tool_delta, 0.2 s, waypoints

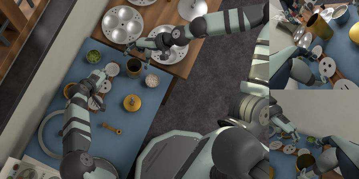R 17 1139 385, -35 79 -50, -81 1 58, 78, tips 13 -6 104, 20 85 105, 5 85 105, -9 34 56. L -117 1213 311, 1 100 -1, -43 -1 -90, 52, tips 13 -8 105, 20 -72 106, 5 -72 105, -9 -34 56. Base. Camera 1272, 1 97 23, 100 -1 0

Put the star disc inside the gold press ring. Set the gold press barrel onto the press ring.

R495502516500500500500t500500500r500500500 L501494512500500500501t500500500i500500500m500500500r500500500 B500500500
